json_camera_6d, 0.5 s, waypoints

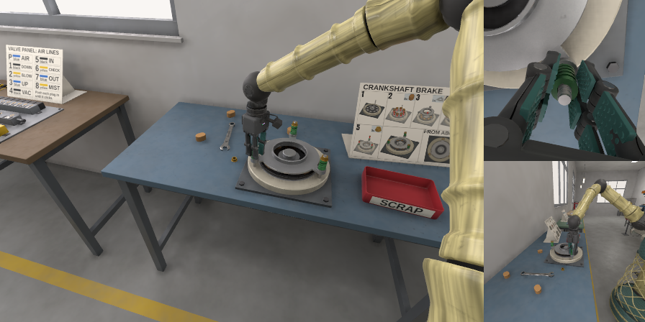R 47 -38 843, 1 78 62, -63 48 -60, 21. Base. Camera 609, 0 -78 -62
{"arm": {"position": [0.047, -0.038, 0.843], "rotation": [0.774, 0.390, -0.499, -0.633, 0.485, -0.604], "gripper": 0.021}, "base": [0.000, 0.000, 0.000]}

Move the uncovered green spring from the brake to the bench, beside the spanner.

{"arm": {"position": [0.047, -0.057, 0.828], "rotation": [0.775, 0.391, -0.496, -0.632, 0.487, -0.604], "gripper": 0.000}, "base": [0.000, 0.000, -0.001]}
